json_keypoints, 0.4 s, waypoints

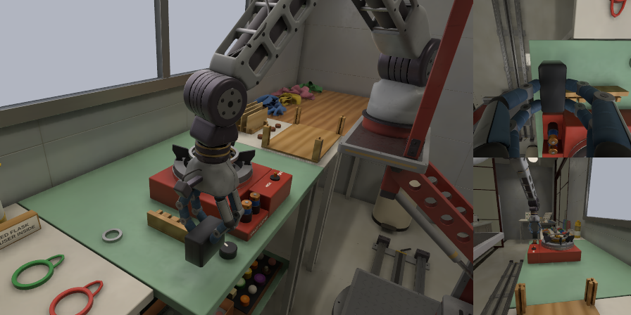R 453 612 110, 1 0 -100, 100 3 1, 33, tips 19 -23 145, 18 26 146, -18 26 146, -18 -24 145. Base. Camera 184 1005 486, 44 -79 -43, -86 -51 6
{"arm": {"points": [451.6, 612.0, 230.1, 426.3, 611.4, 109.8, 479.5, 612.9, 110.4], "thumb": [19.5, -23.2, 144.7], "index": [18.4, 26.0, 145.7], "middle": [-18.4, 25.6, 145.6], "ring": [-18.4, -23.7, 145.0]}, "base": [0.0, 0.0, 0.000]}

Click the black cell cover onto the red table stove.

{"arm": {"points": [455.8, 487.2, 287.2, 437.3, 486.4, 167.1, 475.7, 486.8, 167.3], "thumb": [18.8, 21.1, 115.6], "index": [18.4, -33.9, 96.4], "middle": [-18.4, -34.1, 96.5], "ring": [-18.4, 34.4, 98.1]}, "base": [0.0, -0.1, 0.000]}
